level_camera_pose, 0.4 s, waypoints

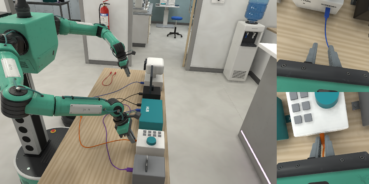R 0 703 702, 42 91 -3, -9 1 -100, 10. L -50 644 1321, 35 94 -3, -8 0 -100, 28. Base. Camera 1573, 2 52 86, 100 -4 0
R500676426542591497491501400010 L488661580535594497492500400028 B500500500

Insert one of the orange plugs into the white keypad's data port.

R503676425544590497491501400000
